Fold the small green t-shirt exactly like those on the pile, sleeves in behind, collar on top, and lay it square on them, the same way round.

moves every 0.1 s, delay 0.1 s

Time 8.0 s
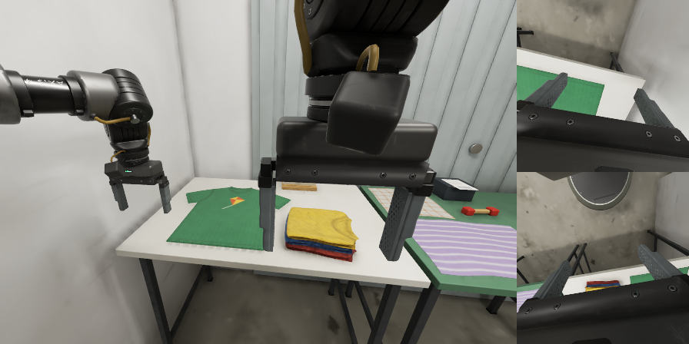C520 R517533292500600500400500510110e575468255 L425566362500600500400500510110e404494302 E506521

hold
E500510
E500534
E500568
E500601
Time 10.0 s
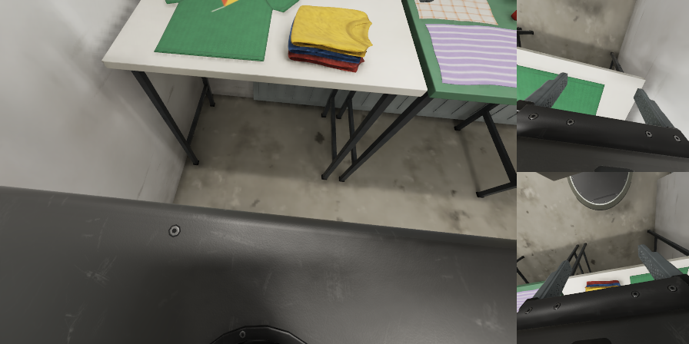C565 R516519304500600500400500509110e575454266 L424552373500600500400500509110e404480312 E506566

R500476499e499478498 L500476499e501478500
R500473499e498476496 L500472500e502476499
R500474500e498477497 L500473500e502476499
R500476500e499477499 L500476500e501477500
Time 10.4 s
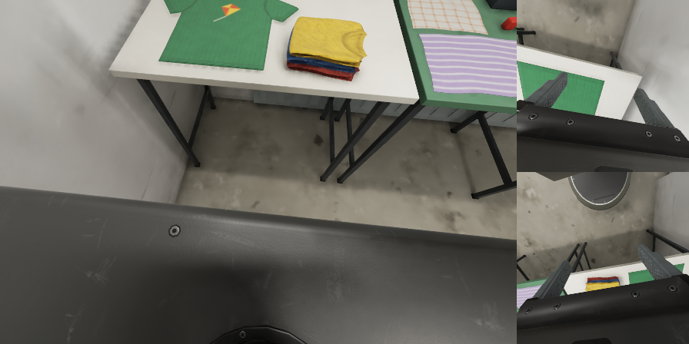C565 R516518304500600500400500509110e574454265 L424550373500600500400500509110e404480312 E506566

R500478500e500478501 L500478500e500478500
R500478500e501478500 L500479500e500478500
R500478500e500478500 L500478500e500478500
R500478500e500478500 L501477500e500478500
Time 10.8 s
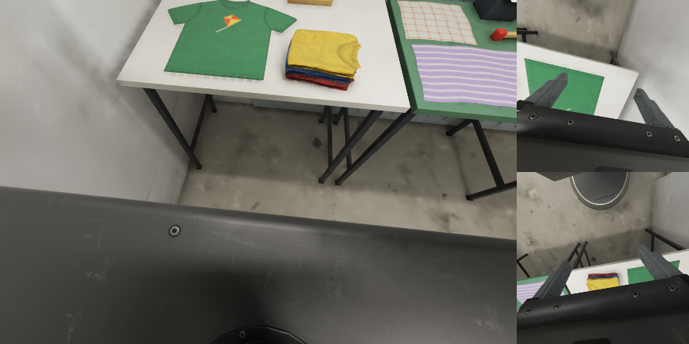C565 R516518304500600500400500509110e574454265 L424550373500600500400500509110e405480312 E506566

R500479499e501479501 L501478500e500478500
R500479500e501478501 L500479500e499478500
R501477500e500477500 L500478500e500477500
R501478500e500478501 L500479499e499478500
